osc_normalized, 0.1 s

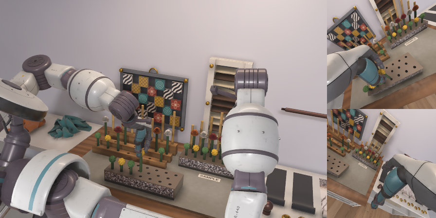R 488 -627 370, 0 0 -100, 100 0 0, 119, tips 21 -14 152, 30 130 154, 6 130 155. L 555 -250 190, -4 -2 -100, -100 1 4, 21, tips 21 -38 153, 31 -80 153, 5 -78 151. Base. Camera -540 -725 860, 87 31 -38, 36 -93 5

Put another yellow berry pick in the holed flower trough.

[0.000, 0.000, 0.000, 0.000, 0.000, 0.000, -1.00, 0.000, 0.000, 0.000, 0.000, 0.000, 0.000, 0.000, 0.000, 0.000, 0.000, 0.000, -0.019, 0.000, 0.000, 0.000, 0.90, 0.000, 0.000, 0.000, 0.000, 0.000, 0.000, 0.000, 0.000, 0.000, 0.000, 0.000, 0.000]
